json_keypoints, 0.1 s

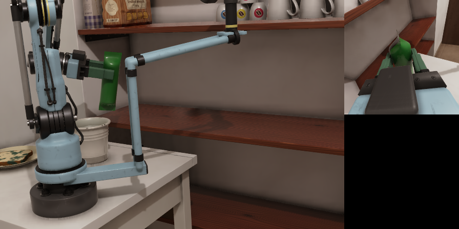R 298 -156 207, -4 -97 -23, -98 8 -19, 53. Camera -1015 -71 380, 95 -20 -24, -21 -97 -6
{"arm": {"points": [302.2, -39.2, 235.4, 333.5, -158.8, 214.2, 262.5, -152.9, 200.5]}}

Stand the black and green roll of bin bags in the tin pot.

{"arm": {"points": [302.2, 2.4, 232.9, 335.6, -115.5, 213.0, 272.8, -115.7, 208.6]}}
